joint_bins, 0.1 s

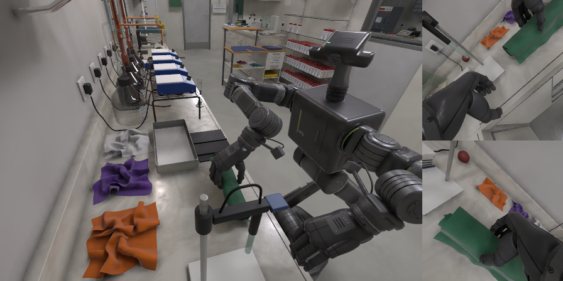R joints 113 -6 -89 80 -113 87 -96, 505 155 80, 3 0 -100, 100 5 3, 46, tips 17 2 124, 21 64 126, 4 62 126, -12 60 122, -28 58 109. L joints 101 98 -71 125 90 -73 20, 383 395 83, 1 -1 -100, -99 16 -1, 44, tips 15 -17 124, 21 -77 126, 4 -77 126, -12 -77 122, -28 -80 109. Torso joints 208. Base. Camera 675 561 547, -23 -79 -57, -96 26 2

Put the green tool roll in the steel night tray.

129 129 128 128 128 128 128 84 128 128 128 128 128 128 128 128 128 128 128 128 128 128 128 128 128 128 128 128 128 128 118 128 128 128 128 128 128 128 128 128 128 128 128 128 128 128 128 128 128 128
